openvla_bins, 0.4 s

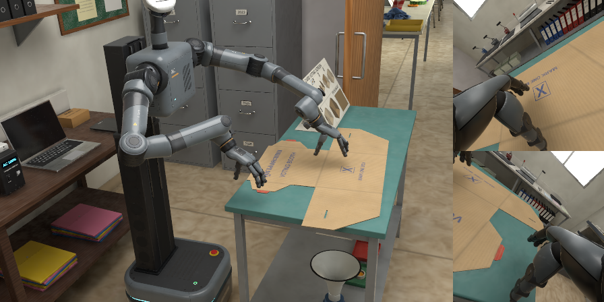R 86 105 1825, 14 91 38, 83 10 -55, 96, tips 17 -13 122, 29 106 123, 6 107 125, -18 107 121. L 433 7 2018, 6 90 42, -99 0 14, 96, tips 17 13 122, 29 -106 123, 6 -107 125, -18 -107 121. Base. Camera 937, -7 -91 -41

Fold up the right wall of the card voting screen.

128 128 128 128 128 128 255 128 128 128 128 128 128 128 128 128 128 128 128 130 159 140 128 128 128 255 128 128 128 128 128 128 128 128 128 128 128 128 128 128 128
